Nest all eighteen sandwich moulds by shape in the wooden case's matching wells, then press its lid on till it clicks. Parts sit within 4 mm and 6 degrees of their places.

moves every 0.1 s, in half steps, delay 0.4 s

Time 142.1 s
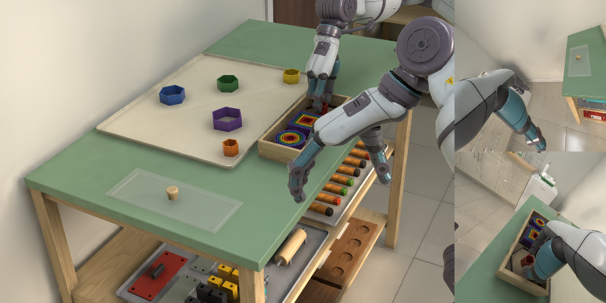C533 R555699609500600499446499416020t521531654i522586655m509556583e650659707 L539648450500600500599500513119t522514652i530370654m506370654e618651367

R409504441500488500500i499503500m500500502
R407510442500488500500e384500460
R409512441502488500500
R409512443502488502500
R409514441500488504500
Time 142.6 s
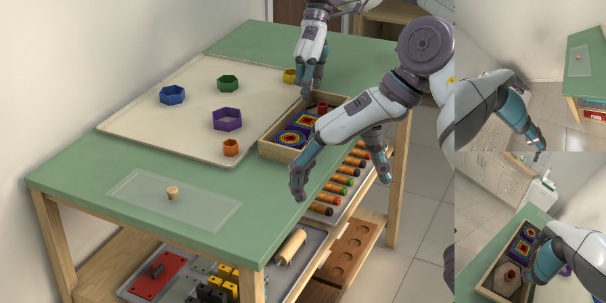C533 R544687603501600499451499413029t521524653i522593654m509554592e634656704 L540648449500600500599500513119t522514652i530370654m506370654e618651367

R407514444500490502500e405504444
R407514444500490502500e409500439
R409514443500488502500e412504437
R411518443500488504500e416510433
R415518447500490504500e424510434
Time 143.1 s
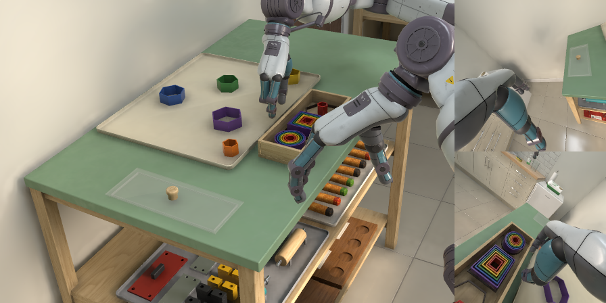C533 R521690588501600500461500408030t521523653i521594655m509554593e605657692 L539648449500600500599500513119t522514652i530370654m506370654e618651367

R430514456e441504445
R449512468
R473506484
hold
hold
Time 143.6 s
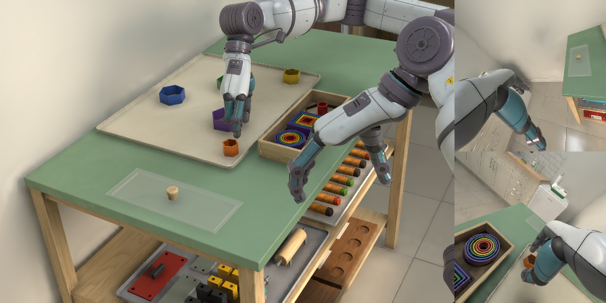C533 R498694574501600500470500405030t521523653i521594655m509554593e583658675 L539648449500600500599500513119t522514652i530370654m506370654e618651367

hold
hold
R498502500
R492500501 B497500500
R486500503 B494500500
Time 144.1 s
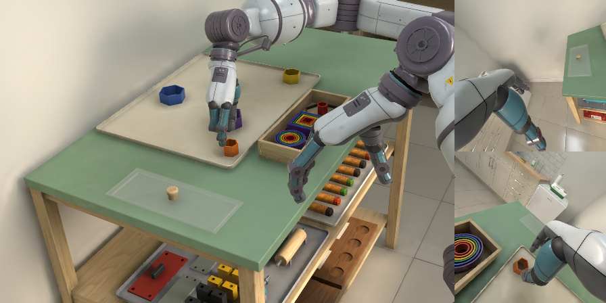C533 R491696569500600500471500404030t521523653i521594655m509554593e578659670 L539648450500600500599500513119t522514652i530370654m506370654e618652368

R484498503 B491500500
R480498506 B488500500
R474498506 B486500500
R470500506 B485500500
R470498506 B485500500
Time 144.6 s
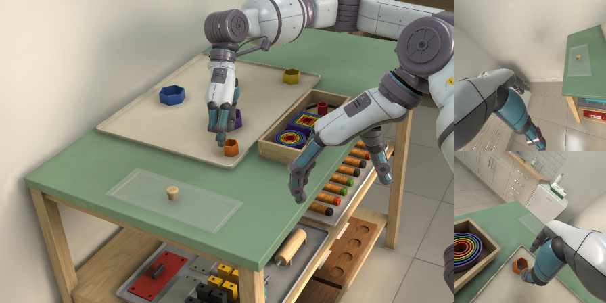C533 R490696569500600500471500404030t521523653i521594655m509554593e578659669 L540648449500600500599500513119t522514652i530370654m506370654e619652367

R470500506 B485500500
R472500506e489494485 B486500500
R476500506e489492487 B487500500
R480500504 B489500500
R484502503 B492500500
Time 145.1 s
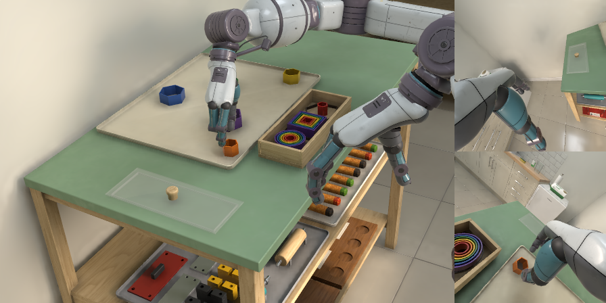C533 R491696569500600500471500404030t521523653i521594655m509554593e582660664 L547648448500600500599500513119t522514652i530370654m506370654e625652366

B496500500
hold
hold
hold
R500500500
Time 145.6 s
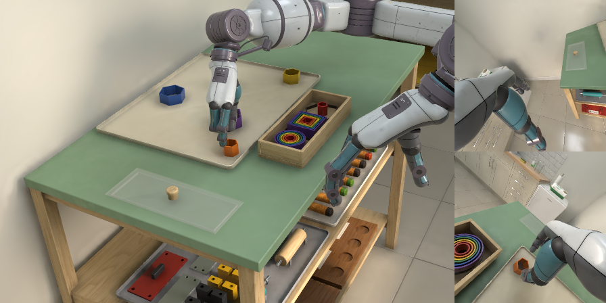C533 R491696569500600500471500404030t521523653i521594655m509554593e585659659 L553648446500600500599500513119t522514652i530370654m506370654e632651364

hold
hold
hold
R506514503
R513528507t500503500i500497500
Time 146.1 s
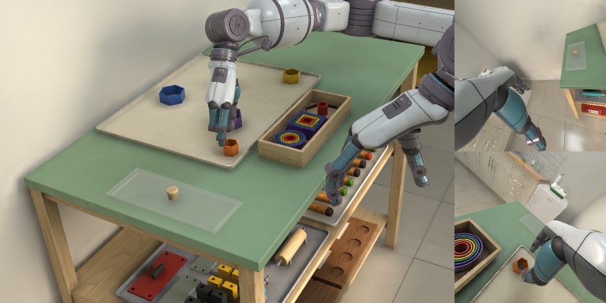C533 R491696569500600500470500404030t521523653i521594655m509554593e585659659 L553648446500600500599500513119t522514652i530370654m506370654e632651364

R513540507t500506500i501494500
R504540502i501494500
R500528498t500505500i501494500
R498512498t500504500i501494500
R500500500t500504500i501494500
Rt500504500i500494500
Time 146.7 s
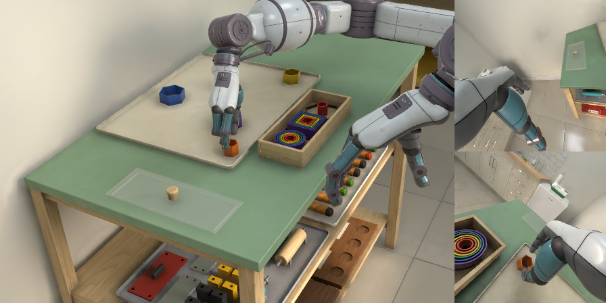C533 R493700570500600500470500404026t521526653i522591655m509554593e587662661 L553648446500600500599500513119t522514652i530370654m506370654e632651364

Rt500502499i500497499
Rt500506498i500494498m500500497
Rt501510498i501491498m500499496
R500496500
R500480500i501491498m500500496
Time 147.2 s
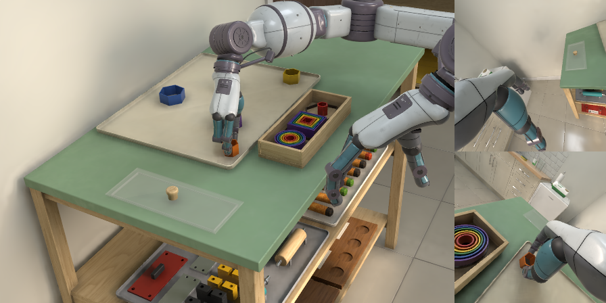C533 R493704570500600500470500404018t521531654i523584655m509554593e587664661 L553648446500600500599500513119t522514652i530370654m506370654e632651364

R502458500m500500496e500476500
R512434505500502500500m500500496e507460509
R525422516500506500500m500500496e518456523
R553438534500508500500e542470547
R574464550500510500500m500500496e564484567
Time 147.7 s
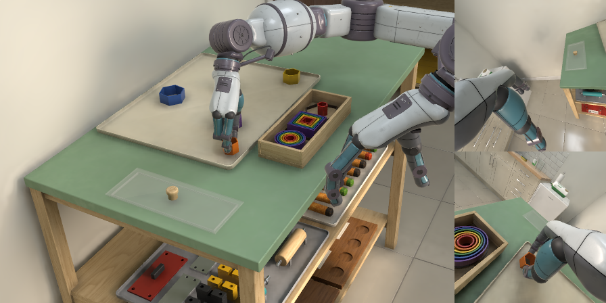C533 R493702570500600500471500404016t521532653i523583655m509554587e587663661 L553648446500600500599500513119t522514652i530370654m506370654e632651364

R589486559500512500500e581496578
R591498559498512498500e585502575
R591500557498510498500m500502498
R591504557500510498500
R591502559500512498500
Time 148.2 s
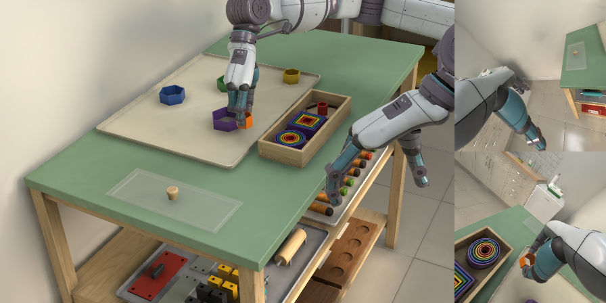C533 R504688578499600500465500406016t521531653i523583655m509554581e595655670 L553648446500600500599500513119t522514652i530370654m506370654e632651364

R591502559500512498500e599498558
R591504559500512498500e605498555
R591506557500510498500e602502548
R589514557500510496500e606504543
R583516553500508498500
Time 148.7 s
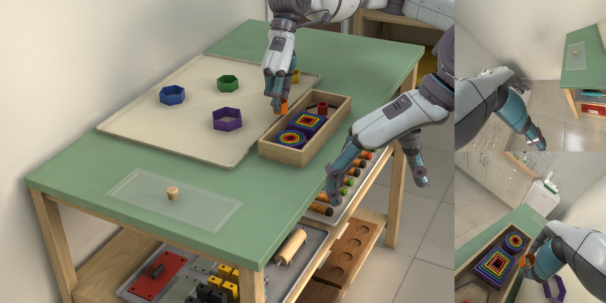C533 R527688592499600500455499411017t521531653i523583655m509556579e617656687 L553648446500600501599500513119t522514652i530370654m506370654e632651364

R568516544
R551516532500502498500
R525510516
hold
hold
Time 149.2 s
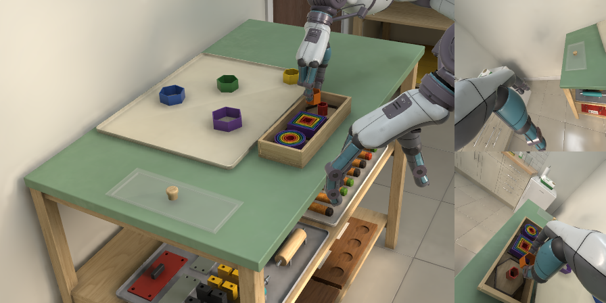C533 R550690606499600500447499415017t521531653i523583655m509556579e644656699 L553648446500600501599500513119t522514652i530370654m506370654e632651364

hold
hold
hold
hold
R500502500
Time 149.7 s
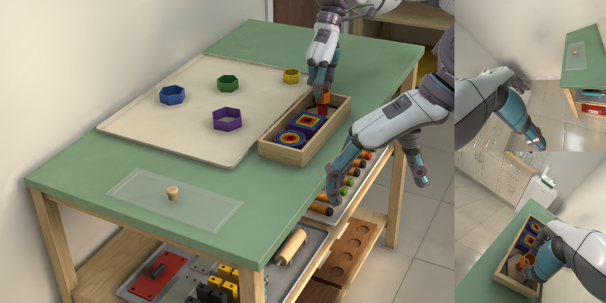C533 R554692609500600500447500415017t521531653i523583655m509556579e653657702 L553648446500600500599500513119t522514652i530370654m506370654e632651364

R500506500500502498500
R502510500
R500510500
R500510500
R500510500
R500512500
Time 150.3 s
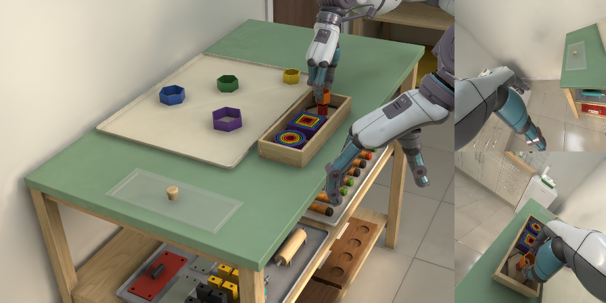C533 R554692609500600500447500415017t521531653i523583655m509556579e653657702 L553648446500600500599500513119t522514652i530370654m506370654e632651364

R500512500
R500512500
R500512500
R500512500
R500512500
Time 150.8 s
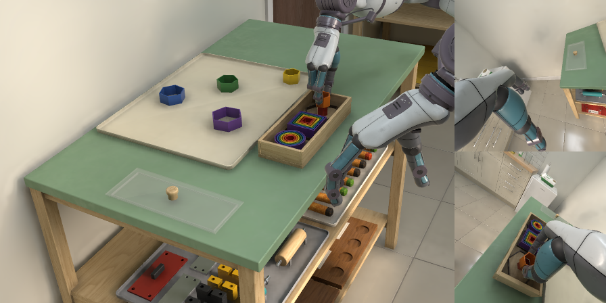C533 R554695609501600500446500416017t521531653i523583655m509556579e653658702 L553648446500600500599500513119t522514652i530370654m506370654e632651364

R500512500
R500512500
R500510500
R500510500
R500512500
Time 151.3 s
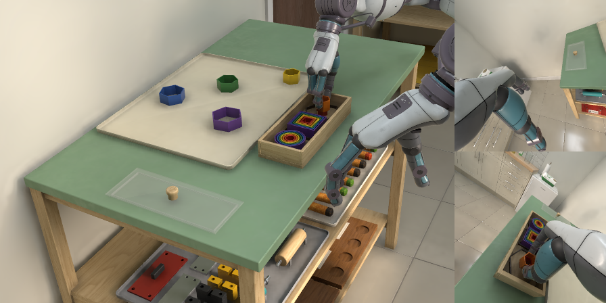C533 R555698609501600500446500416017t521531653i523583655m509556579e653659702 L553648446500600500599500513119t522514652i530370654m506370654e632651364

R500512500
hold
hold
hold
R500502500t501507499i501493499
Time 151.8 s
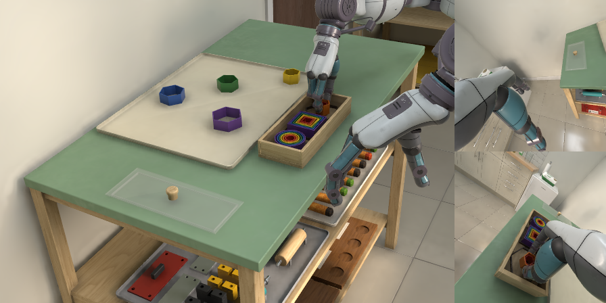C533 R554701609501600500446500416017t521531653i523583655m509556579e653660702 L553648446500600500599500513119t522514652i530370654m506370654e632651364

Rt500502500i500498500
Rt500499500i500501500
hold
Rt500499500i500501500
Rt500499500
R500496500t500497500i499503500
R500486500t500495500i499506500m500499504
R500468500t500496500m500500507
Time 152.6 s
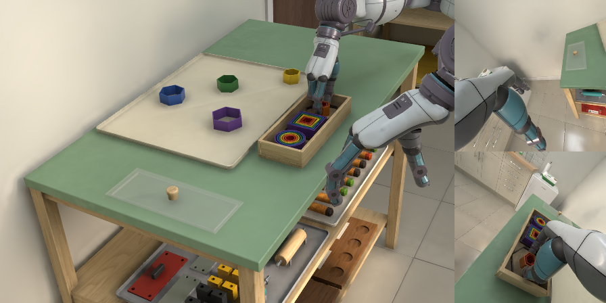C533 R554702609501600500446500416020t521530653i523585655m509556579e653661702 L553648446500600500599500513119t522514652i530370654m506370654e632651364

R500452504500502500500t500501500i500500499m500500507e496480498
R494436523500506500500t500499500i500501500m500500508e506472501
R486434545500510500500t500496500i499505500m500499506
R478458576500512500500t500492500i499509500m500500503
R472492597500514500500m500500502
R467514609500516500500t500496500m500500502
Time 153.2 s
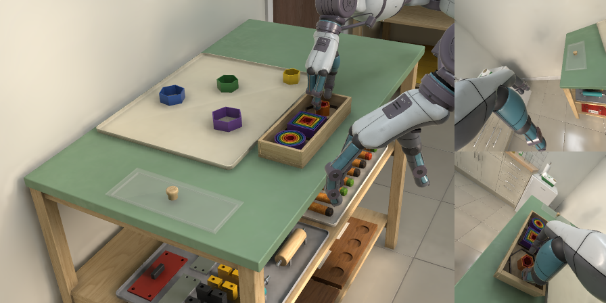C533 R554696609501600500446500416026t521526653i522590655m509555585e653659702 L553648446500600500599500513119t522514652i530370654m506370654e632651364

R467520609500518500500
R467520609500518502500
R467520607502518502500e524502504
R469520607502516502500e518498502
R468518601502514500500e508500501
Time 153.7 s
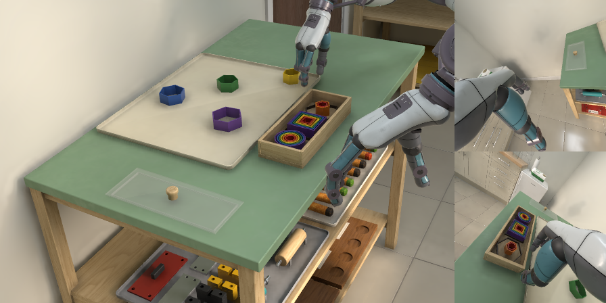C533 R549689628500600500437500422037t521519653i521598655m509554592e659657703 L553648446500600500599500513119t522514652i530370654m506370654e632651364

R475518582500510500500
R481514560
R489508533
hold
hold
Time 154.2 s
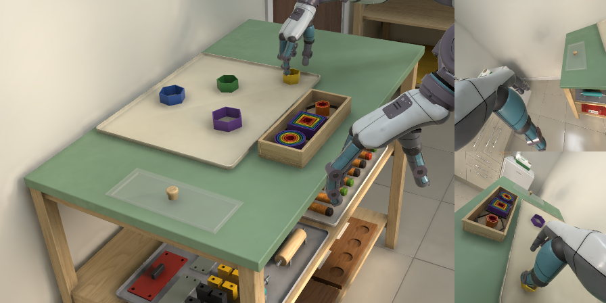C533 R541694656500600499426499432037t521518653i521598655m509554592e665658704 L553648446500600500599500513119t522514652i530370654m506370654e632651364

hold
hold
R504514502
R508528503t500503500i500498500
R508538503500502500500t501507500i501495500
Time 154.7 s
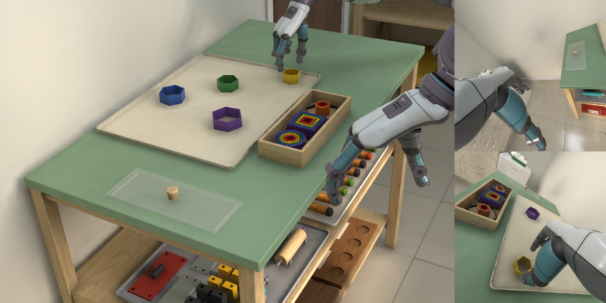C533 R538696664500600499425499434037t521518653i521598655m509554592e664659704 L553648446500600500599500513119t522514652i530370654m506370654e632652364

R504536502i501495500
R502524500t500505500i500495500
R500510500t500504500i500495500
Rt500504500i501495500
Rt500504500i501495500
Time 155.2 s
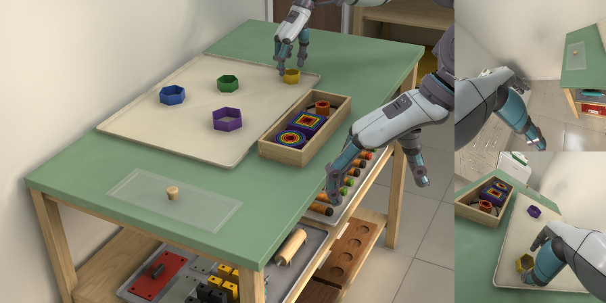C533 R539700664500600499425500434033t521521653i521596655m509554592e666660704 L553648446500600500599500513119t522514652i530370654m506370654e632652364

Rt500502499i500497499
Rt500505499i500494499m500500498
Rt501509498i501491498m500499496
R500496500
R500478500t501510498m500500496
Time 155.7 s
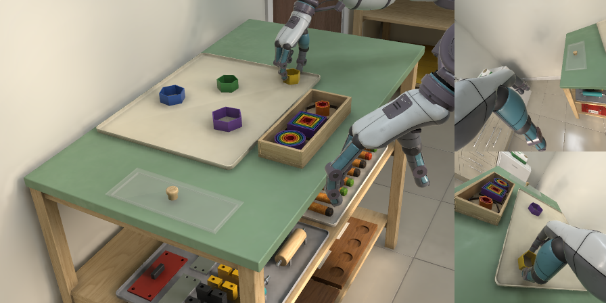C533 R539703664500600499425499434025t521527654i522590655m509554592e666661704 L553648446500600500599500513119t522514652i530370654m506370654e632652364

R502456498i501491499m500500496
R505434488500510500500m500500496e500480500
R508424471500520500500m500500496e508476501
R515438445502530500500e512480501
R522464422502534500500m500500496e512488501
R524486408500536500500e510492501
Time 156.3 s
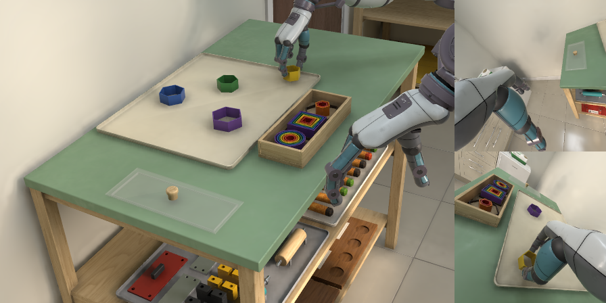C533 R539699664500600499425499434023t522528653i522589654m509554587e666660704 L553648446500600500599500513119t522514652i530370654m506370654e632652364

R526496405498538500500e502496500
R526500405498538500500m500502498e492494499
R526500405498536500500e482490498
R526504403500536500500
R526506403500536502500
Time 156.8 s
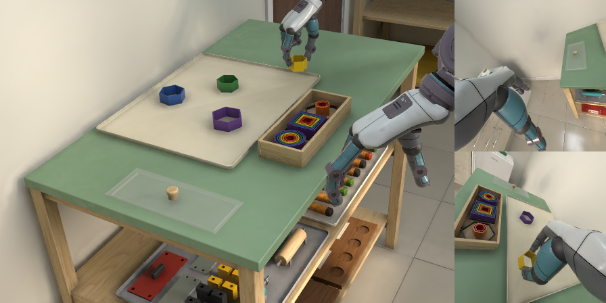C533 R543687650500600500411500455023t522528653i522589655m509554581e668656704 L553648446500600500599500513119t522514652i530370654m506370654e632651364

R526512405500538500500
R525516410498534500500
R520518424498522500500e439492485
R515516443
R509510469
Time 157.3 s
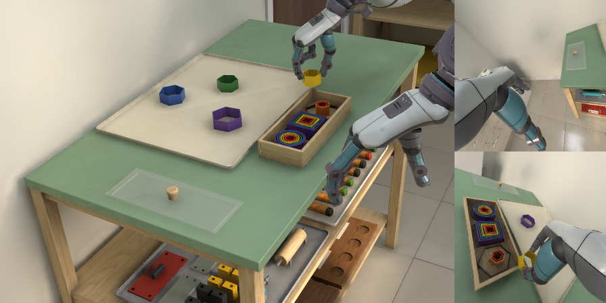C533 R550687625500600500401500486024t522528653i522589655m509556579e662654703 L553648446500600500599500513119t522514652i530370654m506370654e632651364

R503504490
R500500500500500498500
hold
hold
R500502500500502500500
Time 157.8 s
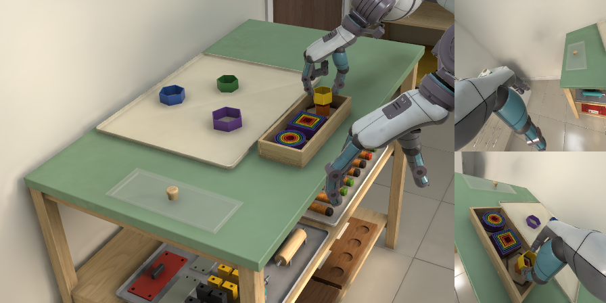C533 R555691609499600500400499503024t522528653i522589655m509556579e650653701 L553648446500600500599500513119t522514652i530370654m506370654e632651364

R500504504500504500500
R500508504500504500500
R500510502
R500512500
R500512500
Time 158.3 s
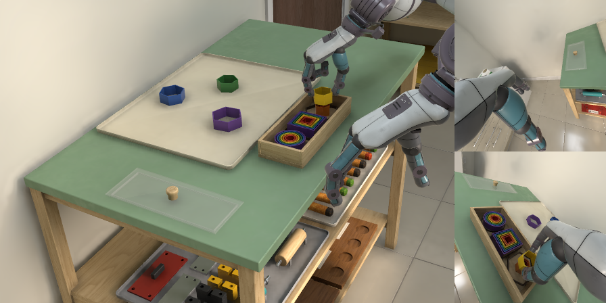C533 R555691609500600500400500504024t522528653i522589655m509556579e649653701 L553648446500600500599500513119t522514652i530370654m506370654e632651364

R500512500
R500512500
R500512500
R500510500
R500510500500502500500
